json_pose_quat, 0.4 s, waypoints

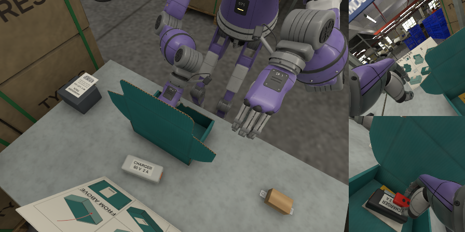R 554 -9 100, 9 -6 -99, 100 0 9, 28, tips 14 26 124, 22 68 125, 4 69 125, -12 63 121. L 566 212 314, 26 0 -97, -97 0 -26, 28, tips 15 -26 124, 21 -68 125, 4 -68 125, -13 -69 122. Base. Camera 836 194 702, -43 -27 -86, -55 83 2
{"right": {"position": [0.554, -0.009, 0.100], "rotation": [0.053, 0.706, 0.707, 0.010], "gripper": 0.028, "thumb": [0.014, 0.026, 0.124], "index": [0.022, 0.068, 0.125], "middle": [0.004, 0.069, 0.125], "ring": [-0.012, 0.063, 0.121]}, "left": {"position": [0.566, 0.212, 0.314], "rotation": [0.095, -0.702, 0.699, -0.092], "gripper": 0.028, "thumb": [0.015, -0.026, 0.124], "index": [0.021, -0.068, 0.125], "middle": [0.004, -0.068, 0.125], "ring": [-0.013, -0.069, 0.122]}, "base": [0.000, 0.000, 0.000]}

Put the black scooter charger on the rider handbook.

{"right": {"position": [0.553, -0.003, 0.061], "rotation": [0.051, 0.705, 0.708, 0.014], "gripper": 0.013, "thumb": [0.015, 0.035, 0.122], "index": [0.022, 0.062, 0.124], "middle": [0.004, 0.065, 0.124]}, "left": {"position": [0.565, 0.211, 0.314], "thumb": [0.015, -0.025, 0.124], "index": [0.021, -0.069, 0.125]}}
